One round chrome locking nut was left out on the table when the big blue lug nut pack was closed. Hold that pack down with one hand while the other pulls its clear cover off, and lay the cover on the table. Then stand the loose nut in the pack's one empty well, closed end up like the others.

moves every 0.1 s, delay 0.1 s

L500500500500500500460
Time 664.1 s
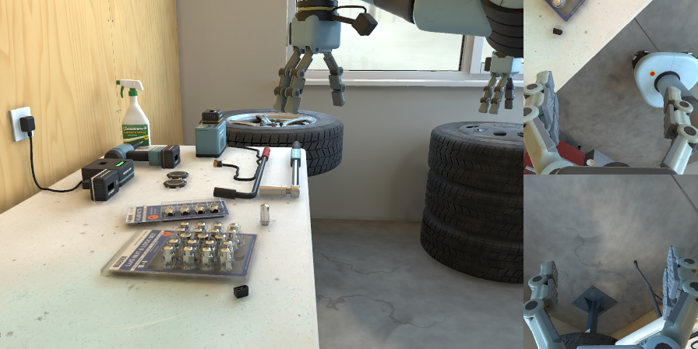C517 R656541542499600500424500435104e706510484 L522526433500600500576500565104e571489374

L499501504500498500460
L496504512501495501460
L492510525501491503460
L487515538502485505460
L484519548503481506469
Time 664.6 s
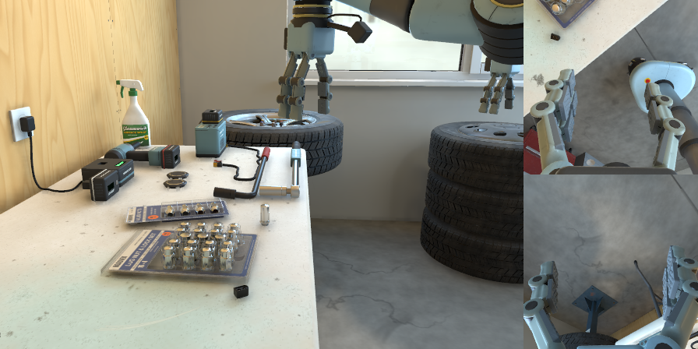C517 R656541542499600501424500435104e706510484 L519529440498600501569500572066e572491380

L482521553503479506500
L482522555503478507500
L481521556503478507500
L482520554503479507500
L482519551503480507500
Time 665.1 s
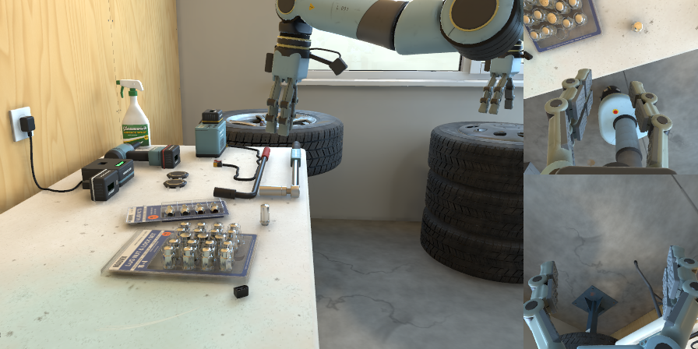C517 R656542542499600501424500435104e706510484 L509540468488599503537501593042e576492410

L486516541503484507500
L491510529503489505500
L495505516502493503500
hold
hold
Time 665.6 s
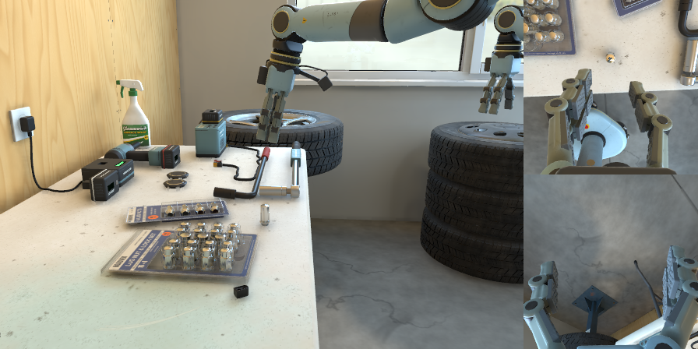C517 R656542542499600501424500435104e706510484 L504546484480598503516500599042e574482429

hold
hold
hold
R501501500 L500502500
R501507500e500508500 L500507500e500508500
R500515499e500516500 L500514500e500517500
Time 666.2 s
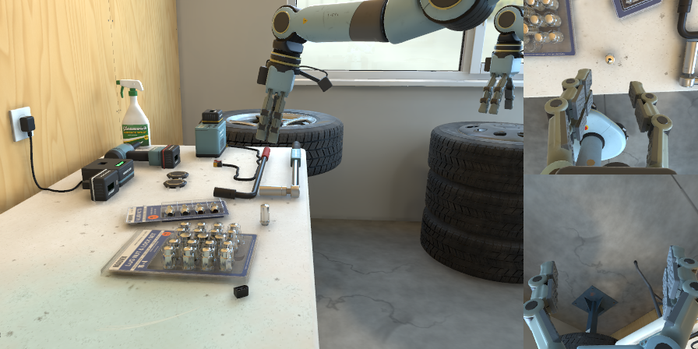C517 R656542542499600501424500435104e706510484 L504547484480598503516500599042e574482429

R500522499e500522500 L500522499e500523499
R500526500e501522499 L500526500e500522500
R500526500e501522499 L500526500e500522501
R501524500e500522499 L501524500e500522500
R500521499e500522500 L500521500e500523500
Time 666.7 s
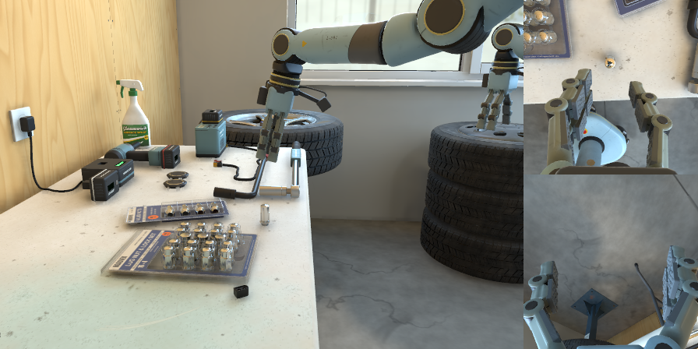C517 R656553542499600500424500435104e706520484 L504558484480598503516500599042e574492430

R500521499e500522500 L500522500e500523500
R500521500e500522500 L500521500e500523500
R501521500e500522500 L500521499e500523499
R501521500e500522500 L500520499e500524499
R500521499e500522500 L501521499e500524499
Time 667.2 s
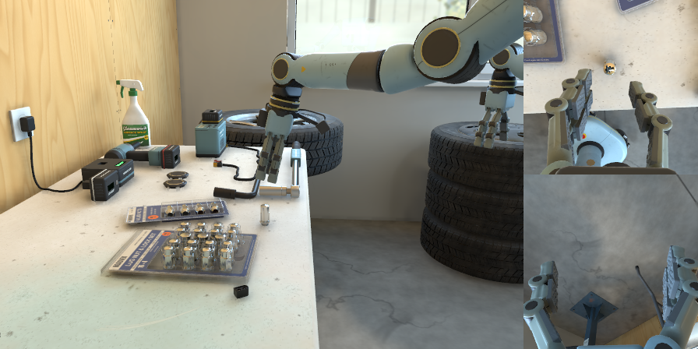C517 R656565542499600500424500435104e707532484 L504570484480598503516500599042e574504430

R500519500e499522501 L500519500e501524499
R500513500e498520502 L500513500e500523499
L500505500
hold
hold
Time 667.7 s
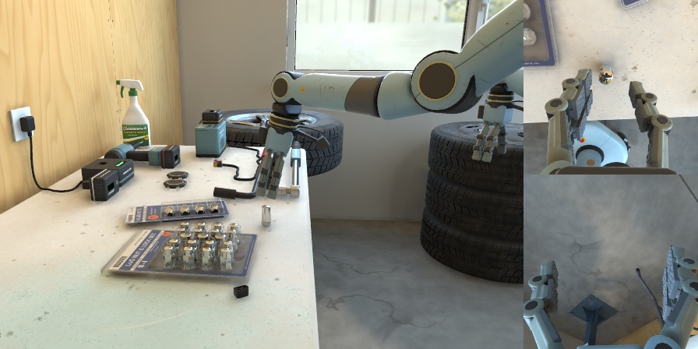C517 R656573542499600500424500435104e706542484 L504578484480598503516500599042e574515429

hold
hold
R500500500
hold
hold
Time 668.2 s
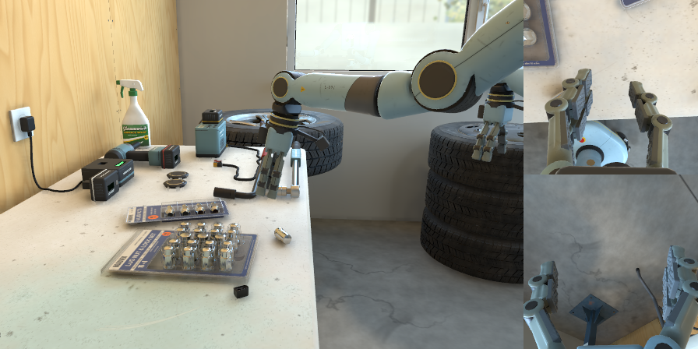C517 R656573542499600500424500435104e706542484 L504578484480598503516500599042e574515429

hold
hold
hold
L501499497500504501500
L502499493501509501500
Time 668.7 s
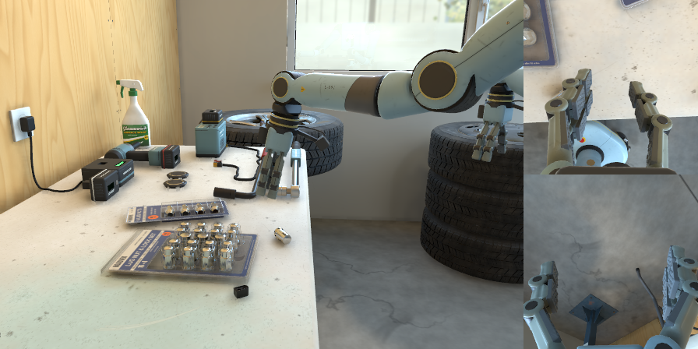C517 R656573542499600500424500435104e706542484 L504578484480598503516500599042e574515429

L505499486502517502500
L507498481502523503500
L508498478502528503500
L508498477503530503500
L508499476503531503500
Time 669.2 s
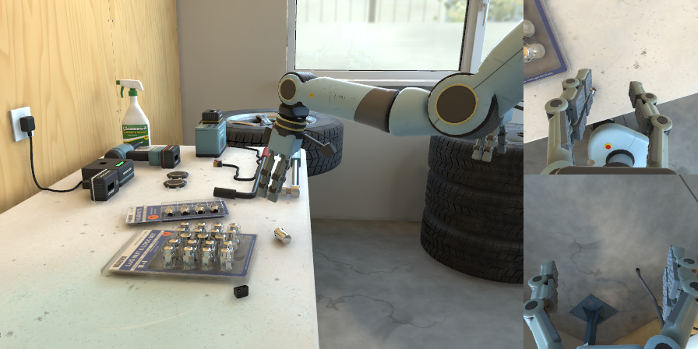C517 R656573542499600500424500435104e706542484 L507577477478597513547499588042e578524416

L509499475502531503500
L509499476502531503500
L509502478503529502500
L507511482502523501500
L504519486502517501500
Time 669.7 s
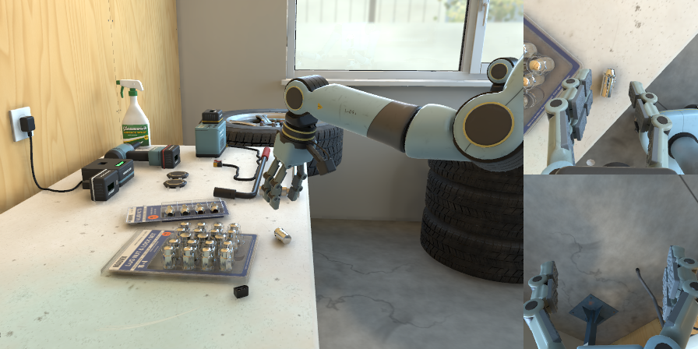C517 R656573542499600500424500435104e706542484 L511577465484595528586500551042e579529394

L503521492501509501500
L502519496
L501511500500501500500
hold
hold
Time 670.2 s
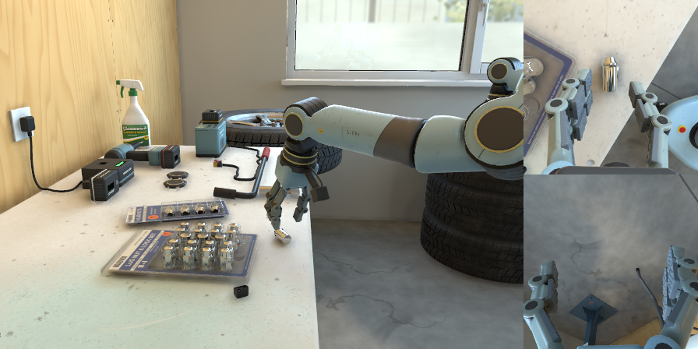C517 R656573542499600500424500435104e706542484 L513586461487594532593500537042e580530390

hold
hold
L500504500500498500500
L500508500500497500500
L501512499
L500514499500498500500
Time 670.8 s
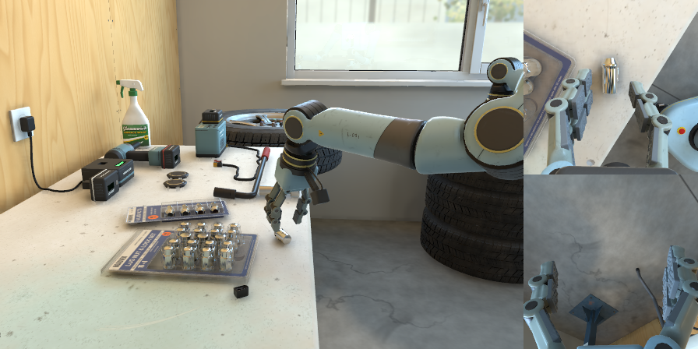C517 R656573542499600500424500435104e706542484 L513587461487594532592500538042e580530391

L500515499
L500513500
L501510500
L501507500
L500503500
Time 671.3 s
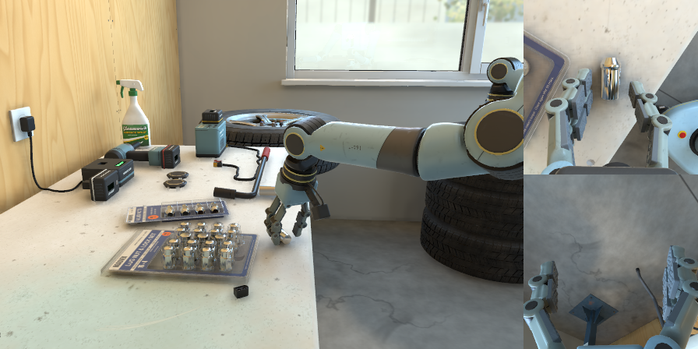C517 R656573542499600500424500435104e706542484 L513594461486594531592500540042e581531393

L500501500
hold
hold
L500500500500500500460
L500500500500500500460
L500500500500500500460
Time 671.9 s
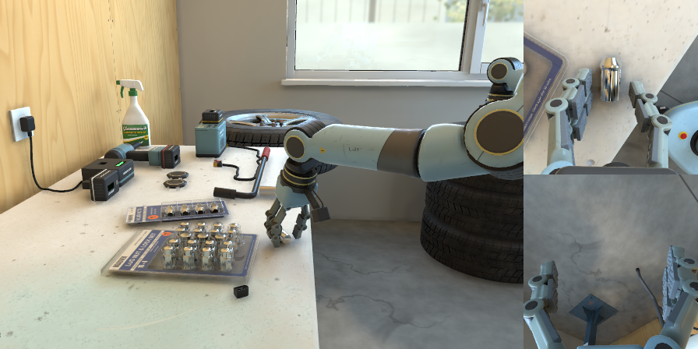C517 R656573542499600500424500435104e706542484 L512595461486594531592500540041e581531393

hold
hold
hold
hold
hold
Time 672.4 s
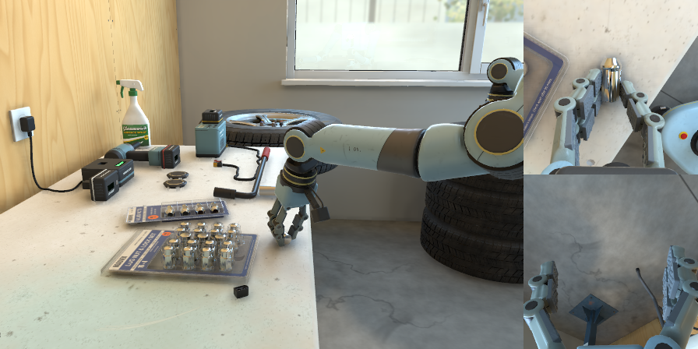C517 R656573542499600500424500435104e706542484 L512595461486594531592500540020e581531393

L501498499
L501493499
L500484500
L500474501
L500466500499500500500
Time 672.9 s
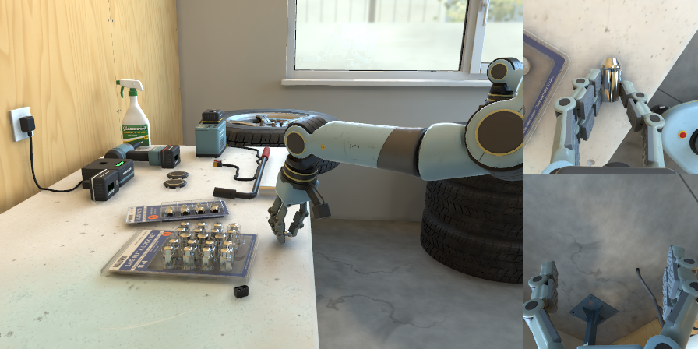C517 R656573542499600500424500435104e706542484 L513593461486594531592500540020e581531392

L499460499498501500500
L498462493495503500500
L497470484489505499500
L496481473481507499500
L494491465474510500500
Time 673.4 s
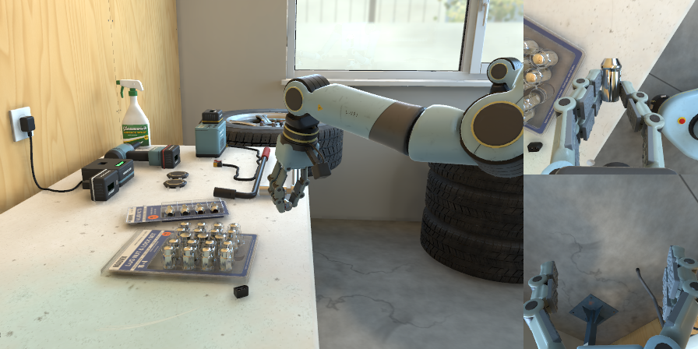C517 R656573542499600500424500435104e706542484 L512575458487596524593504537020e577528389

L494497461471512501500
L494498459470513501500
L493498458469512500500
L493497458469512500500
L493497459469512501500
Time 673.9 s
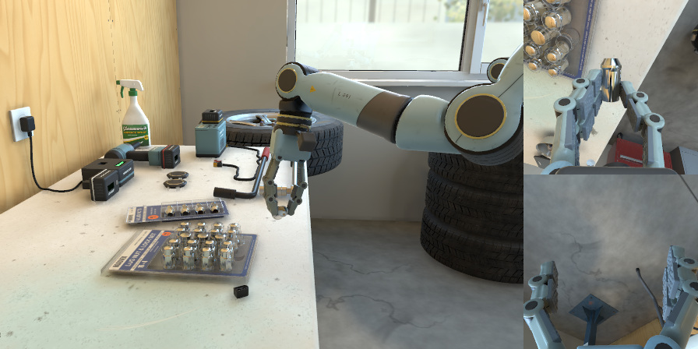C517 R656573542499600501424500435104e706542484 L509573438487597478598516512020e575526397

L493496459469513501500
L493496459469513500500
L493496459469513501500
L493495460470512501500
L493495460470512501500
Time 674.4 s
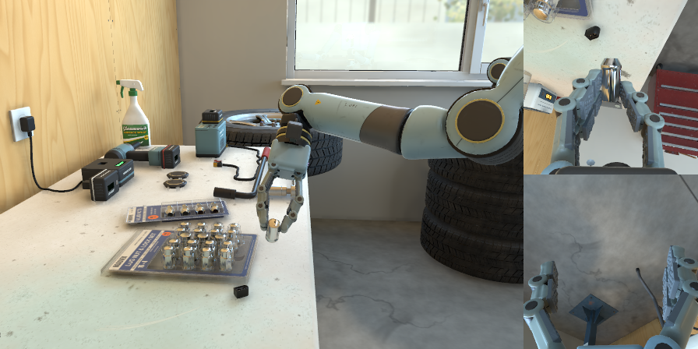C517 R656573542499600500424500435104e706542484 L505571416476573436597515481020e579528401

L493498463471512500500
L494504468474511500500
L496513477481508500500
L498524487489505500500
L499531494495503500500
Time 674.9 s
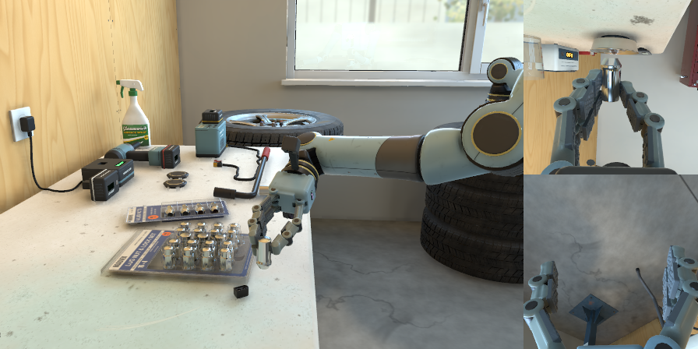C517 R656573542499600500424500435104e706542484 L502573399462538416592502460020e584532399

L500534498
L501531500
L501524500
L500515501
L500508501
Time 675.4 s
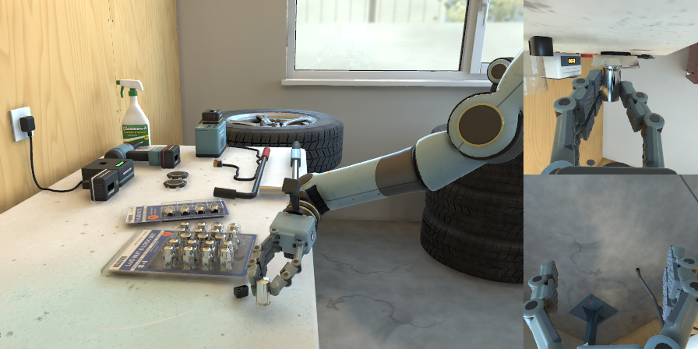C517 R656573542499600501424500435104e706542484 L501588397460533415591500457020e582529407

L500504501
hold
hold
hold
L501499499500500500540
L500499499500500500540
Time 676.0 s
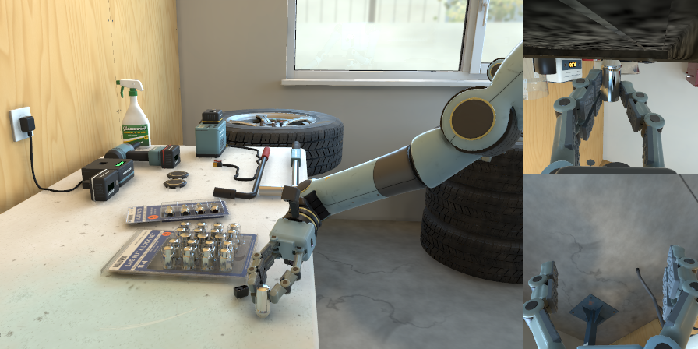C517 R656573542499600500424500435104e706542484 L501591398460534415590500457020e580528410

L500499500500500500540
L500500500500500500540
L501500500500500500540
L501500500500500500529
hold
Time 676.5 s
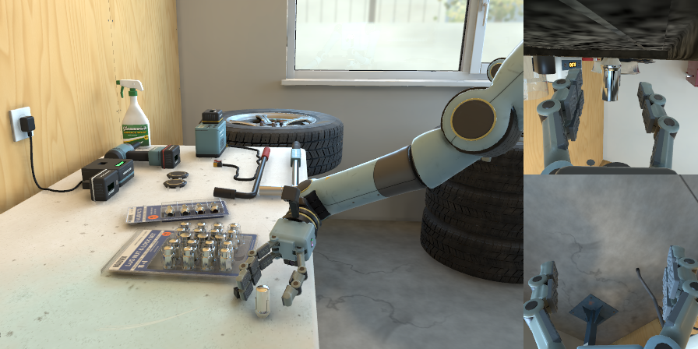C517 R656573542499600500424500435104e706542484 L501591398460534415590500457067e581528409

hold
L500497500
L500493500
L500486499
L499478500
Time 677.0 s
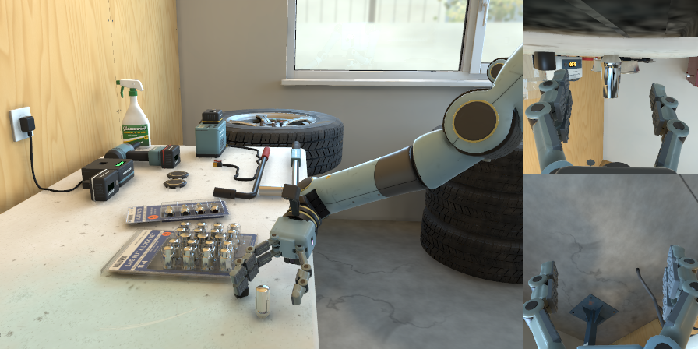C517 R656573542499600500424500435104e706542484 L501589398460534415590500457082e581529408

L500470500500499501500
L499465501500498502500
L497464502503495505500
L493466506508490509500
L490469510512484513500
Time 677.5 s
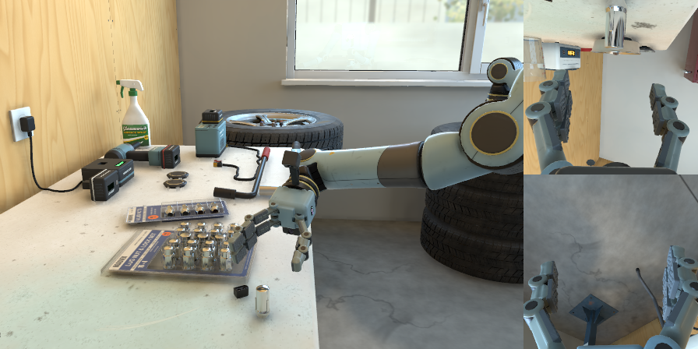C517 R656573542499600500424500435104e706542484 L501575398461535415592504460082e583531400

L487473513515480516500
L487476514517478517500
L486477515518478518500
L486477515518479518500
L486477516518479518500
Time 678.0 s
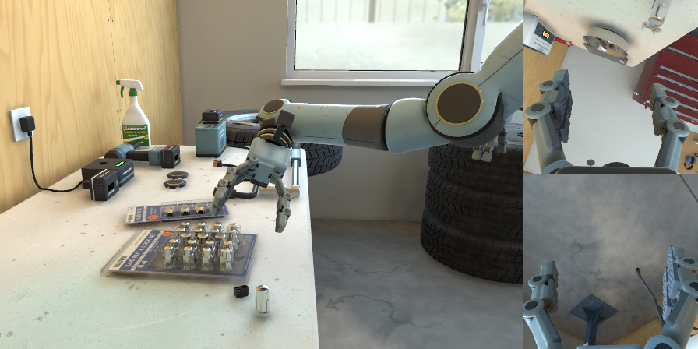C517 R656573542499600501424500435104e706542484 L495561405479550416593536498082e571522407

L486477515518478518500
L485477516518478518500
L485477516518479517500
L485477516518479518500
L485477516518479518500
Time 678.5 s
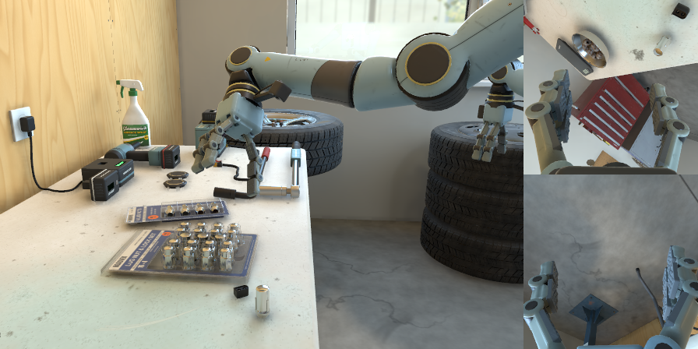C517 R656573542499600500424500435104e706542484 L487549413490570430569556546082e561509411

L484477516518479518500
L484477516519479518500
L484477516519478518500
L484477516518478518500
L484476516518479518500
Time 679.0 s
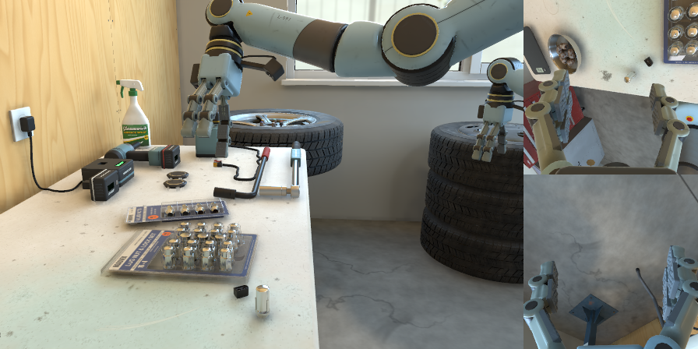C517 R656573542499600500424500435104e706542484 L479537422487587452525550583082e554500411

L484476516518479518500
L483476516518479518500
L483476515518479518500
L484477515517480517500
L487481513514483514500
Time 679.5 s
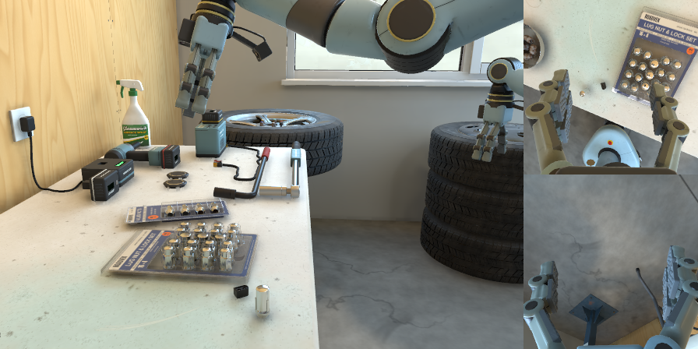C517 R656573542499600500424500435104e706542484 L470525430472592473477521595082e552496408

L491486509510488510500
L495492505506493506500
L497496501503497503500
hold
hold
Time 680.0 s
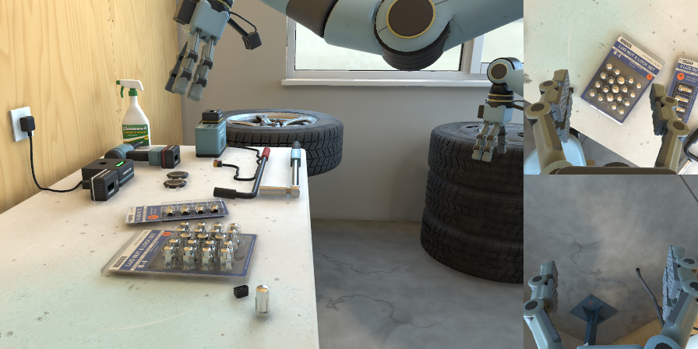C517 R656573542499600500424500435104e706542484 L465518434462591481456500590082e551495407

L501500500
hold
hold
L501499500
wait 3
R500501500 L501501500
R500504500e500505500 L501505500e500506499
R501509499e500510500 L500510500e500511500
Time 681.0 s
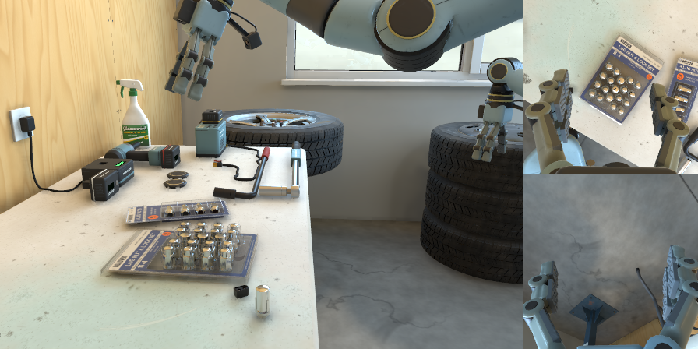C517 R656573542499600500424500435104e706542484 L466519434462591481457500590082e551496407

R501514499e500516500 L500515499e499516500
R500519500e500520500 L500518499e499520499
R500523500e500522500 L501523500e500524499
R500527500e501522499 L500527500e500525499
R500526500e501522499 L500526500e500525499
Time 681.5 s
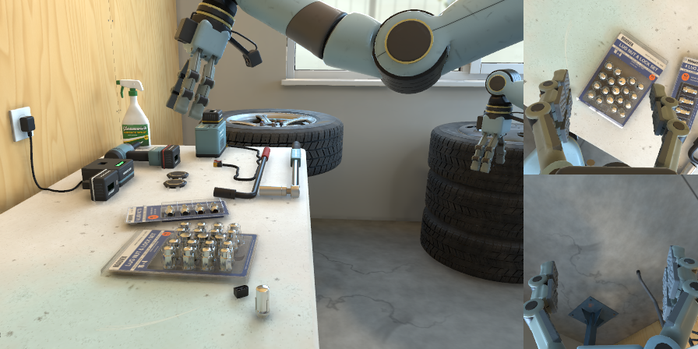C517 R656581542499600500424500435104e706550484 L466527434462591482457500590082e551505407

R500523500e500522500 L500523499e499524499
R501520500e500522500 L500520500e499523500
R501521499e500522500 L500521500e499523500
R501522499e500522500 L501522500e499524500
R500521500e499522501 L501521500e499524500
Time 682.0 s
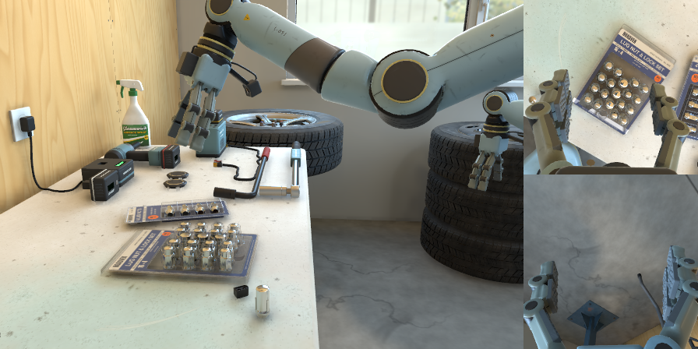C517 R657594542499600500424500435104e707562484 L465540434462591481457500590082e551517406

R500521500e499522501 L500521500e499523500
R500521500e499522501 L500520500e498523500
R500522499e499522500 L500521500e499524500
R500522500e500522500 L500522500e499524500
R501521500e500522501 L500521499e499523499
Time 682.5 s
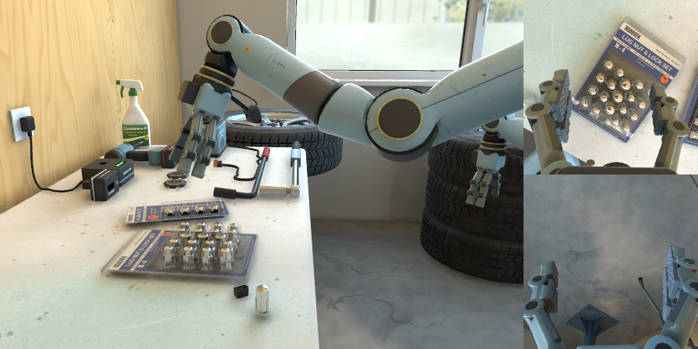C517 R656606542499600500424500435104e706573484 L466552434462591481457500590082e550530406

R501521500e500522501 L501521499e498523499
R500521499e499522501 L501521499e498524499
R500521500e499522501 L500521500e498524500
R500521500e499522501 L500520500e498523500
R500521500e500522501 L500520500e498523500
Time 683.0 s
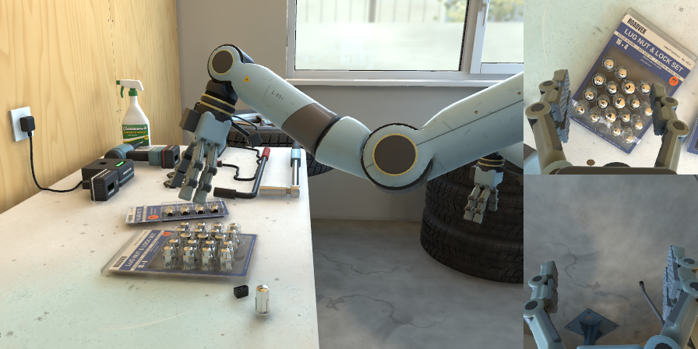C517 R656617542499600500424500435104e706585484 L466563434462591481457500590082e549542405

R500521500e499522500 L501520500e498523499
R500521500e500522500 L500520500e498523499
R500520500e500522500 L500520500e498523499
R500519500e500522501 L500519500e497523499
R501517499e499522501 L501515499e496522499
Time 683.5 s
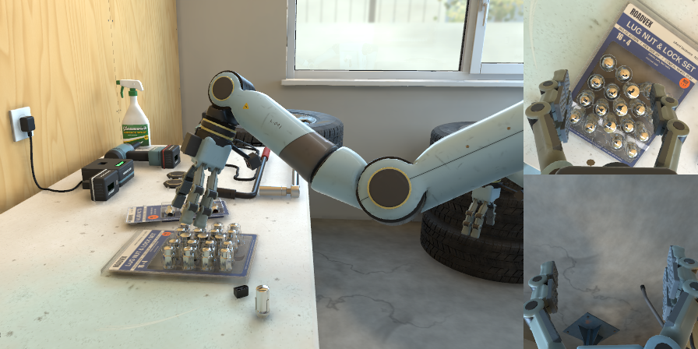C517 R656628542499600500424500435104e706597484 L465574434462591481457500590082e548554405

R501514499e499518501 L501510499e497517499
R501509499e499510501 Le498509500
hold
hold
L500501500
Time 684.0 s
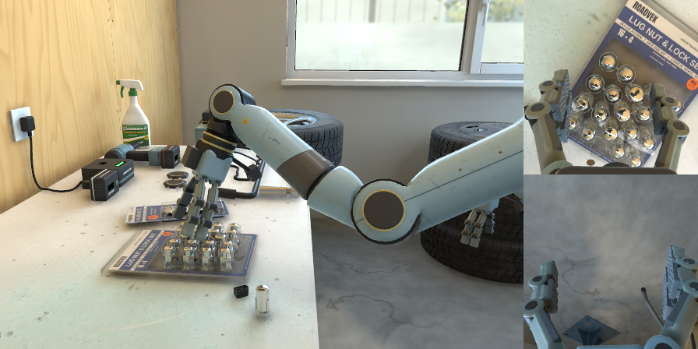C517 R657634542499600500424500435104e706604484 L466578434462591482457500590082e547561404

hold
hold
L499502500
L498505499
L496510498
